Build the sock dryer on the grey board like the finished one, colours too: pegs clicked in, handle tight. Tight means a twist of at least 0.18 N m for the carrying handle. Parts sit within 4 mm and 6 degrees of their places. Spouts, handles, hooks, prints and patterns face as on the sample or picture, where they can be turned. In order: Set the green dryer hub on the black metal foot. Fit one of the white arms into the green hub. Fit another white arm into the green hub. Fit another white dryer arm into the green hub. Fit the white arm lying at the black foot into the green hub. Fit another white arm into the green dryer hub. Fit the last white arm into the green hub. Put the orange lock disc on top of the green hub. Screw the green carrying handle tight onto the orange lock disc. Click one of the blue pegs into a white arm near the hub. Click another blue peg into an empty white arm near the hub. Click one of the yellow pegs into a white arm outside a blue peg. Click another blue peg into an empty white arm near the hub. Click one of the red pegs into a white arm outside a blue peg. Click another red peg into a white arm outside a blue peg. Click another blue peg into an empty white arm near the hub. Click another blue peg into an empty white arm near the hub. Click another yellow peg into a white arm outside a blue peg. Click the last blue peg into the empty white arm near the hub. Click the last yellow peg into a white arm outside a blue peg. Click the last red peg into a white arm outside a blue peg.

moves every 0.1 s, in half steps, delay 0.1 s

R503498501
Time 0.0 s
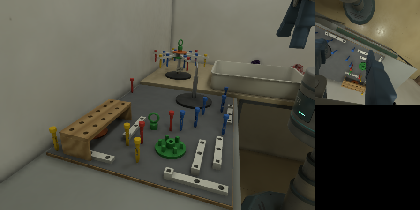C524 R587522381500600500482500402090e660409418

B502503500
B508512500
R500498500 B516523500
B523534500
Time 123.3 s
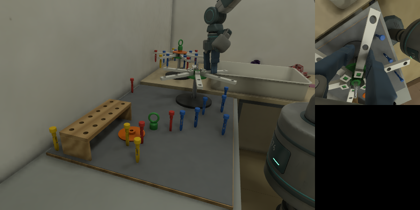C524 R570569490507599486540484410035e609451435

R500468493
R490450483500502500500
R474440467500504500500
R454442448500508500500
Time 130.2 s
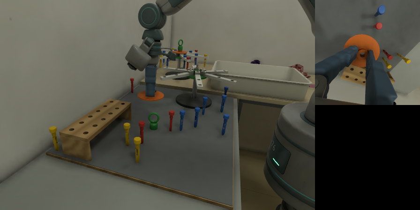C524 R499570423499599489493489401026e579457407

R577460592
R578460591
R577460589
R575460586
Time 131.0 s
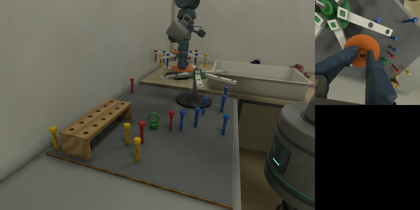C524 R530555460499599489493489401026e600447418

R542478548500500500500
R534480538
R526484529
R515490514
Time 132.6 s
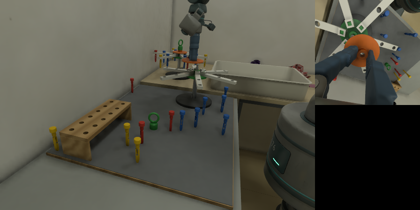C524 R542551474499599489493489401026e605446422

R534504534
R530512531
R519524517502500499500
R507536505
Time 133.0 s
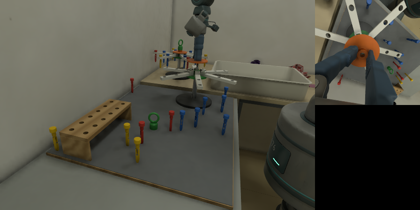C524 R547554481500599489493489401026e606447426

R501536497
R501530497
R503522498
R502518496
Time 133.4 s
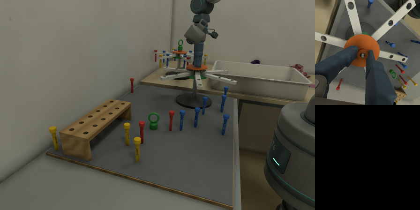C524 R547561481501599490493490401026e604449428

R501508497
R501500497
hold
hold
R502500499500500500511
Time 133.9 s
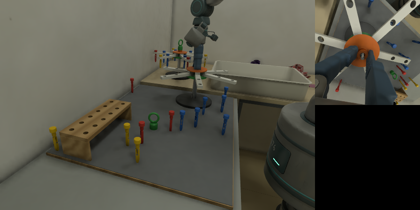C524 R547562480501599490493490401026e604449428

hold
hold
hold
hold
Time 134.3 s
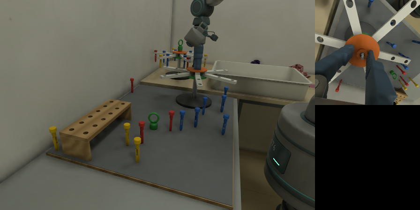C524 R547562481501599490493490401037e604449428

hold
R501488497
R501468495
R493452481500498500500
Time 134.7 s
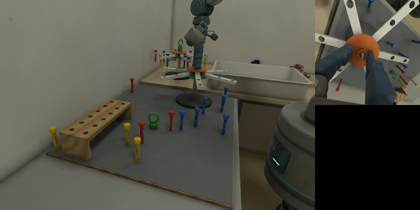C524 R547560480501599490493490401038e604449427

R481448463502494499500
R463464441503492501500
R449496421503490501500
R441522411503488501500
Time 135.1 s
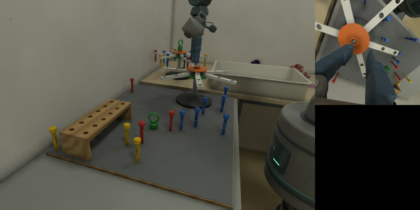C524 R540553469501600492499492400038e604446420

R441536411503486501500
R444542412503486501500
R442544413504488502500
R442546413504488502500
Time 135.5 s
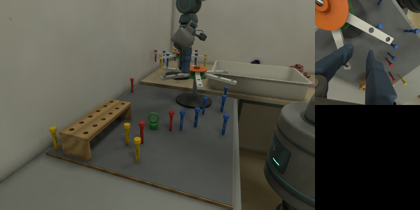C524 R526563450502600495509495401038e596448414

R445546414502486503500
R443544415502486503500
R442544413502488503500
R442544413502488503500
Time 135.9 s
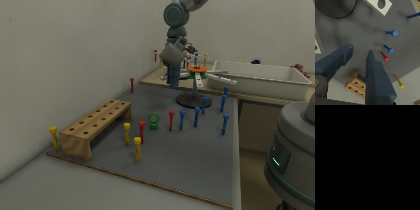C524 R514573431501600498519497402038e586452408

R444544417502488503500
R451542424501488502500
R459538438501490502500
R472536456501494502500
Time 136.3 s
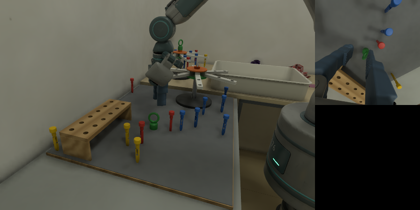C524 R503583415501600500527499404038e575459401

R483532475501496502500
R493522488
hold
hold
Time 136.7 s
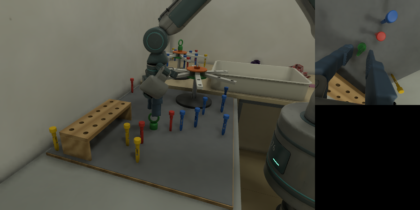C524 R500588411501600500529500404038e572462400

hold
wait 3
R501498502
hold
R503498501
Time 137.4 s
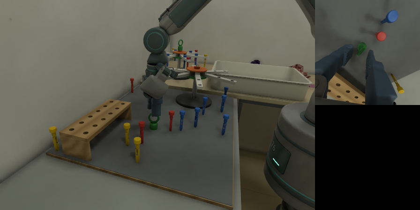C524 R500588411500600500529500404038e572462400

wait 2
R499512503
R497528502500498500500
R498538501
R502542499
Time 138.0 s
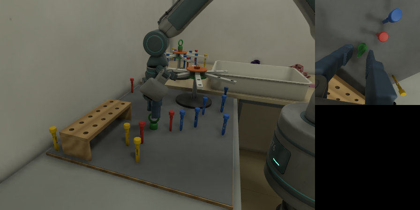C524 R499592412501600500529500404038e569465401

R503544501499500503500
R503544501
R501532502
R501520502
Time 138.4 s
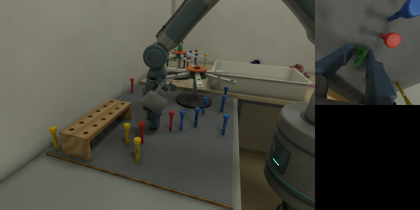C524 R500602412500600500530500404038e565469402

hold
R503500501
hold
hold
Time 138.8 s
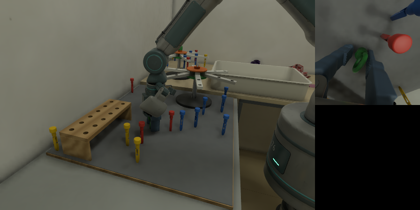C524 R499604412500600500530500404038e564470402

R502498499500500500478
hold
hold
hold
hold
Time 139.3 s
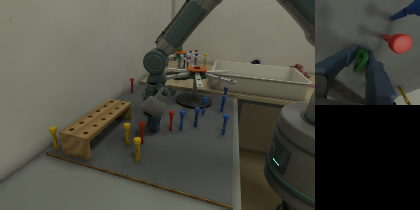C524 R499604412500600500530500404027e564470402

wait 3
R506478506500498500500
R511458515500494500500
R526444533500488500500
R539442551500482500500
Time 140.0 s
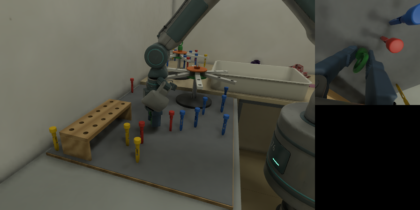C524 R502597416500600500534500406027e569465403

R551440568500474500500
R560438579502470499500
R563436584502468499500
R563436584501468497500
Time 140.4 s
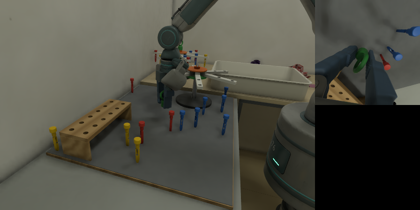C524 R514584432499600500554500416027e582455409

R563438584501468497500
R563438584502468499500
R562436582502468499500
R562436582502468499500
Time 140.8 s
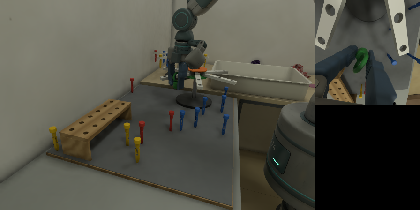C524 R527571450499600499572500431027e595449414

R563438584502468499500
R563438584502468499500
R560438583502468499500
R558440580502470496500
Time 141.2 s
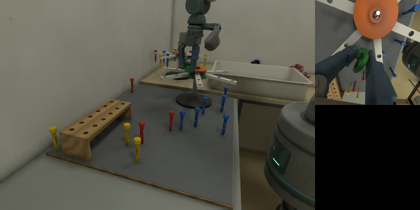C524 R541558469499600499587500451027e605445418

R553448571503474498500
R543464558502478499500
R530484540502484499500
R519502524502490499500
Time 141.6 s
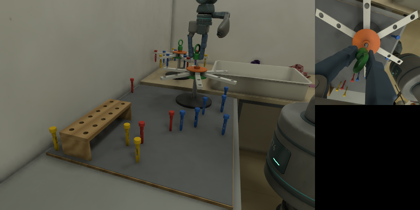C524 R550550482500600500594500466027e610444421

R509504508
R504500500
hold
hold
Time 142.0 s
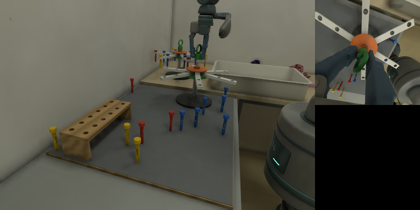C524 R551551483500600500595500468027e610444421

hold
hold
R500498496
hold
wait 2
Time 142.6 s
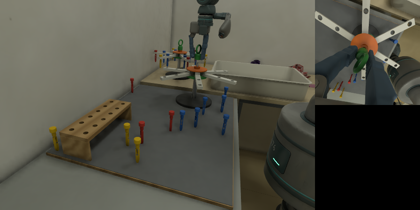C524 R551551483500600500595500468027e610444421

R503500498
R505506497
R504512495502500499500
R502518496
R501518497
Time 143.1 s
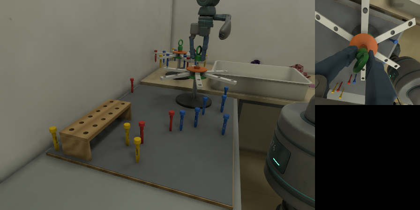C524 R551554483500600501595500468027e609445422

R503516498
R503512498
R502510499
R501508497
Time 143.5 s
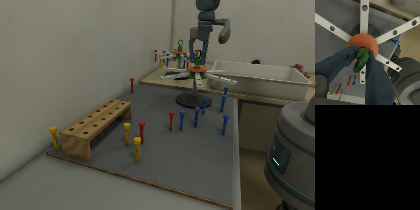C524 R551558483500600501595500468027e608445423

R501508497
hold
hold
R499502494500546500500
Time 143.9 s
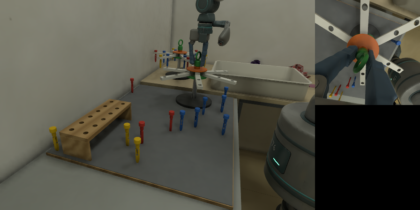C524 R551559483500600501595500468027e608446423

R496502489500592500500
R493502488500610500500
R491502489500610500500
R489502493498610501500
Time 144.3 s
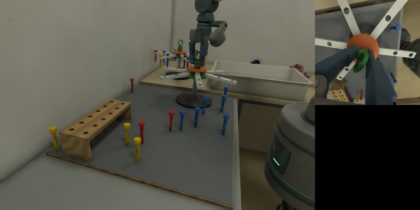C524 R550559481501600501556500417027e607446423

R487502494498612501500
R488502495500612500500
R488502500500612500500
R489502502498612501500
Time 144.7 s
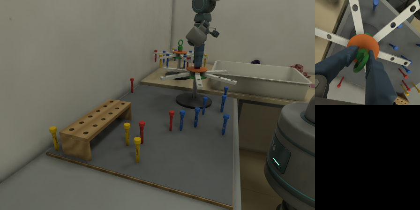C524 R547559481502600500476501403027e605447424

R490502503499612503500
R492502507501610502500
R493502508500610500500
R496502509500612500500
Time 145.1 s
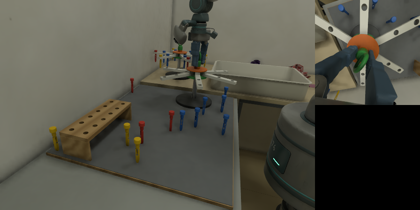C524 R545559483501600499412501452027e604448426

R499502510501612502500
R502502511501612502500
R503502510500612500500
R508502509502612499500
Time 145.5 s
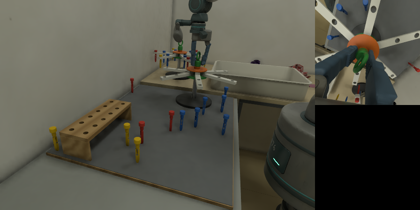C524 R545559485500600498406501533027e603449427

R509502508502612499500
R510502506502612499500
R514502504502612499500
R514502501502612499500
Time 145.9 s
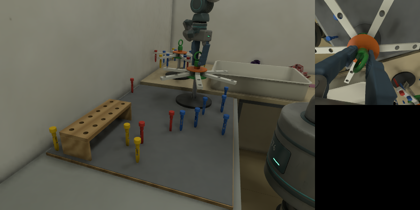C524 R547559487499600499461501592027e605449428

R515502498502612499500
R513502495502612499500
R512502493501604497500
R509500495501566497500
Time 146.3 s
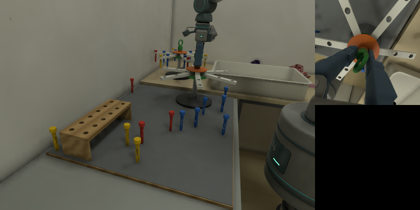C524 R549559487498600500541501591027e607447426

hold
hold
hold
R503500501500502500529
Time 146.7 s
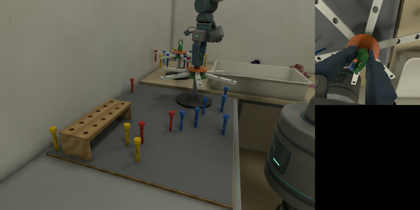C524 R550559487499600500558500582027e607447426

R504500502
R509500508502500499500
R511498510502492499500
R499496510500452500500
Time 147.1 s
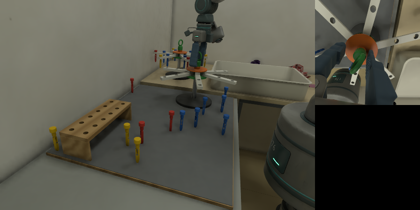C524 R551560489499600500556500583056e607448427

R484498509500410500500
R479498503500392500500
R478496499501388502500
R480496493501388502500
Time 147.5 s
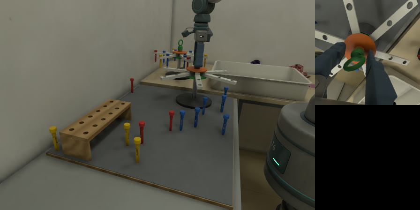C524 R547560490499600499485501599056e604449429

R480498489501388502500
R481498483500388500500
R483496480500388500500
R490496478501388502500
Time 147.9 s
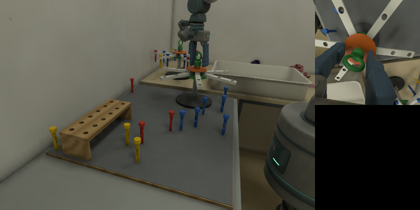C524 R543560487500600499416501554056e602450428

R495498475499388503500
R498498473498390501500
R503498473500390500500
R509496476500388500500
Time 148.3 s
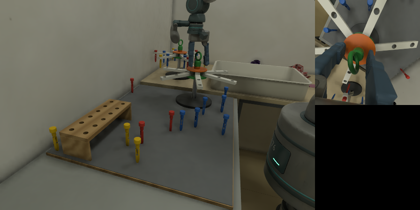C524 R542560482501600499404501473056e602449426

R515496478498388501500
R518496480498388501500
R520498483500388500500
R522498487500388500500
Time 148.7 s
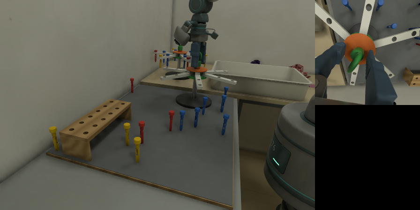C524 R545560478501600500457500410056e605447423

R525498492500388500500
R527496498500388500500
R525496504500388500500
R524496509500388500500
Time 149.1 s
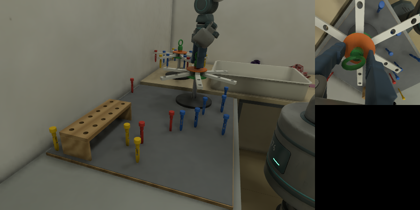C524 R550559478500600501539501408056e608445421

R521498513499388498500
R516498516499388498500
R513498518500388500500
R509498520500388500500
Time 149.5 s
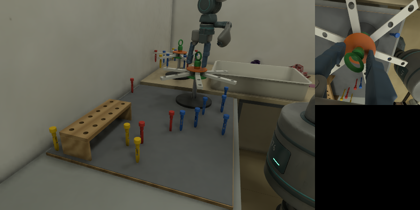C524 R554560482500600500595500469056e609445423

R504496519500396500500
R492498509500436500500
R484498500503478501500
R488498495
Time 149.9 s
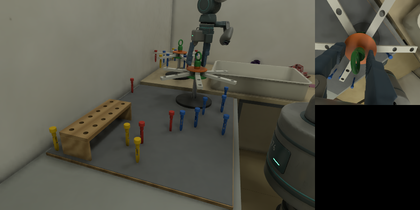C524 R552560485500600500598500518056e608446425

hold
R502496499500500500500
hold
R501498497
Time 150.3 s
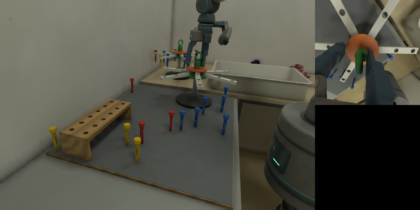C524 R552560485500600501598500518056e608446425

R501498497500500500460
hold
R501498497
hold
hold
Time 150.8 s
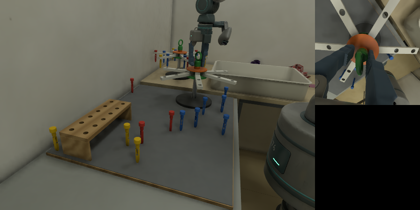C524 R551560485500600501598500518027e608446425

hold
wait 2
R502496492500548500500
R501498486500596500500
R497498483500612500500
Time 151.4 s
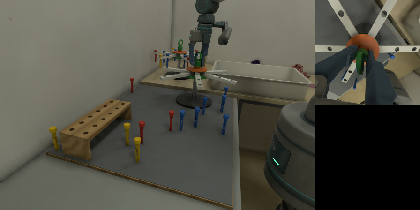C524 R551560484500600501600500493027e608446424

R495498484500612500500
R494498485500612500500
R490496487500612500500
R489496490498612501500
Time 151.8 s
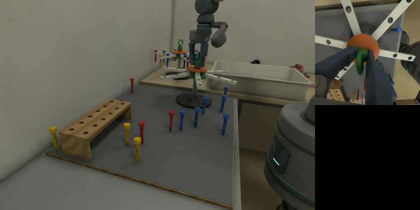C524 R550560481501600501561500421027e607446423

R489498493498612501500
R486498496500612500500
R487496498500612500500
R488498503498612501500
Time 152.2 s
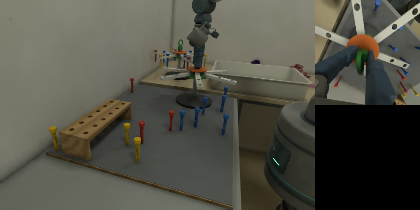C524 R547560481502600500481501402027e605447424

R489498504499612503500
R491498508501614502500
R492498509501614502500
R494498510501612502500
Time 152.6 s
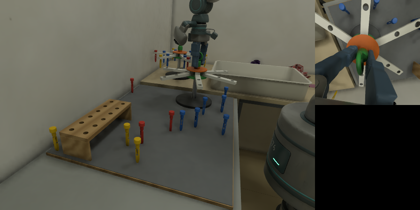C524 R545560482501600499413501450027e603448426

R497498511501612502500
R500498512501612502500
R504498511500612500500
R506498510500614500500
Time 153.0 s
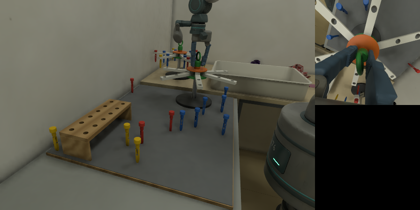C524 R545560485500600499405501532027e603449427

R511498510502614499500
R511498507502612499500
R514498504502612499500
R514498501502614499500
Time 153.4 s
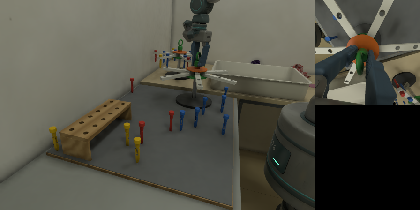C524 R547560487499600499461501592027e605449428

R515498498502614499500
R516498495502612499500
R515498494502604499500
R509496495501566497500
